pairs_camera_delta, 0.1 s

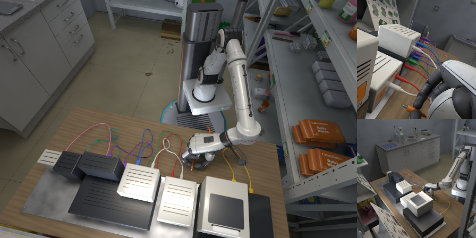R 60 210 801, -29 73 62, -95 -28 -12, 0, tips 25 53 155, 26 77 158, 9 65 89, -14 61 79, -31 60 72. Base. Camera 810, 5 -57 -82

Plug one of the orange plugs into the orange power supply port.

position x=+0 y=+3 z=-1 rotation rx=-0.3 ry=-0.1 rz=-0.3 thumb thumb_x=+4 thumb_y=+27 thumb_z=-17 index index_x=+6 index_y=-25 index_z=-18 middle middle_x=+0 middle_y=+0 middle_z=-1 ring ring_x=+0 ring_y=+0 ring_z=-1 little little_x=+1 little_y=-1 little_z=+0 | base forward=+0 left=+0 turn_left=+0.0
